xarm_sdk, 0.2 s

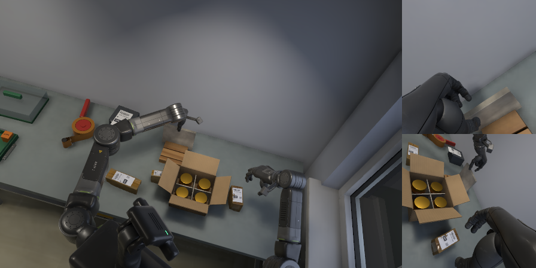R 598 -152 260, 0 0 -100, 39 92 0, 55, tips 15 12 125, 24 82 126, 6 82 126, -10 40 66, -21 39 59. L 710 300 171, 0 0 -100, -93 -37 0, 21, tips 15 -22 124, 15 -71 126, 7 -44 74, -10 -40 66, -21 -39 60. Base. Camera -179 -203 1387, 58 25 -77, 57 -81 16
right.set_servo_cartesian([597.9, -151.9, 260.5, -180.0, -0.1, 157.2])
right.set_gripper_position(489)
right.move_thumb(15.0, 11.7, 124.6)
right.move_index(23.7, 82.1, 125.6)
right.move_middle(6.0, 81.6, 125.6)
right.move_ring(-9.9, 39.9, 65.9)
right.move_little(-21.5, 39.0, 59.2)
left.set_servo_cartesian([710.2, 300.0, 171.1, -179.9, 0.1, -68.0])
left.set_gripper_position(182)
left.move_thumb(14.9, -21.9, 124.2)
left.move_index(14.9, -71.1, 125.6)
left.move_middle(6.6, -43.9, 73.9)
left.move_ring(-10.1, -40.3, 66.0)
left.move_little(-21.5, -39.2, 59.7)
base.move(0.0, 0.0, 0.0)

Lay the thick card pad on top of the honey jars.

right.set_servo_cartesian([597.8, -151.9, 260.7, -180.0, -0.1, 157.2])
right.set_gripper_position(490)
right.move_thumb(15.0, 12.0, 124.6)
right.move_index(23.6, 82.6, 125.6)
right.move_middle(6.0, 81.5, 125.6)
right.move_ring(-10.0, 39.8, 65.9)
right.move_little(-21.4, 39.2, 58.7)
left.set_servo_cartesian([710.3, 300.1, 152.6, -179.8, 0.1, -68.0])
left.set_gripper_position(189)
left.move_thumb(15.0, -21.2, 124.2)
left.move_index(14.7, -71.6, 125.6)
left.move_middle(5.7, -43.2, 73.2)
left.move_ring(-10.1, -40.4, 66.2)
left.move_little(-20.7, -39.4, 59.1)
base.move(0.0, 0.1, 0.0)
